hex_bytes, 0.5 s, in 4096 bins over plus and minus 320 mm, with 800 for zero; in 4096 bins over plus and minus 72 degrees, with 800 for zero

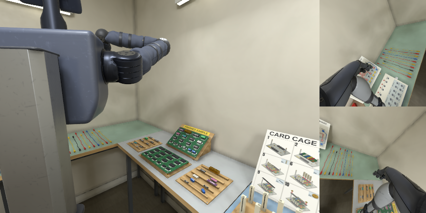R -322 -29 892, 0 100 0, -13 0 99, 96, tips 15 -12 123, 21 106 124, 4 106 125, -13 107 122, -28 104 102. L -771 40 857, 0 100 0, 13 0 -99, 96, tips 15 12 123, 21 -106 124, 4 -106 125, -13 -107 122, -28 -104 102. Base. Camera 506, 0 18 98, 100 0 0

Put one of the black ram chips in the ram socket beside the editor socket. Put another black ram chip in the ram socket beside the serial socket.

7FA7FD7FB8008008000008008008008008008008008008008008008008008008008087FD80580080080000080080080080080080080080080080080080080080080088A7F8744
